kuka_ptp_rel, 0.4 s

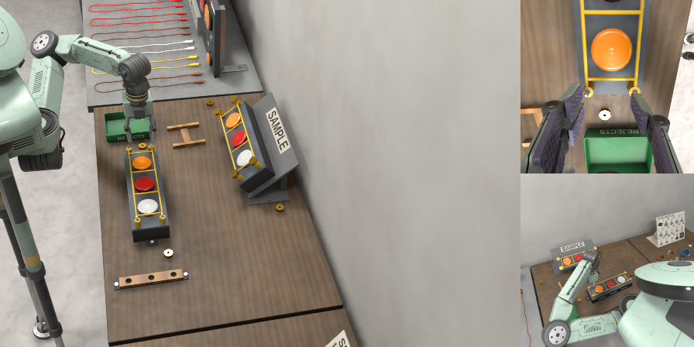R joints -67 105 60 132 -122 -101 38, 523 -23 133, -1 -1 -100, -94 35 0, 55. Torso joints 614. Base. Camera -49 -1414 1423, 43 58 -70, 83 -55 6

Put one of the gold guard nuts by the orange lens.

PTP_REL {A1 -9.07, A2 -2.03, A3 7.48, A4 -2.05, A5 7.00, A6 2.51, A7 13.86}
GRIP(45.4)
SET_torso({t1 -1.0})
